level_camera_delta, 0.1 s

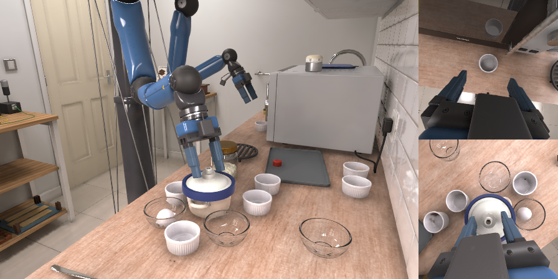R -7 282 632, 23 91 -35, -83 0 -56, 56. L 196 241 1364, 45 86 -23, -45 0 -89, 94. Base. Camera 391, -1 31 95, 100 2 0

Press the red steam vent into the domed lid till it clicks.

R500499500500500500500 L500500500500500500501 B500500500
